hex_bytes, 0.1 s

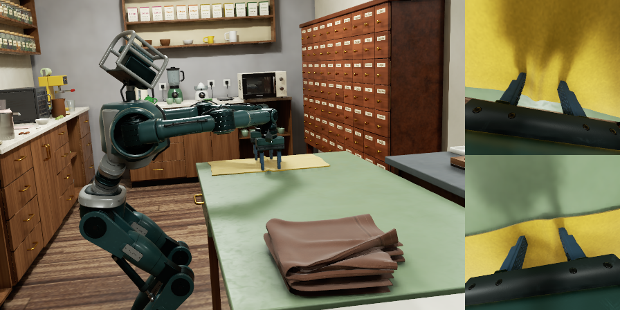R 133 422 1944, 0 100 0, -99 0 -13, 57. L 117 422 2158, 0 100 -1, -99 0 -11, 57. Base. Camera 1238, -1 18 98, 100 6 0

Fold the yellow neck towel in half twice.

8008008008008008008E38008008008008008008D8800800800
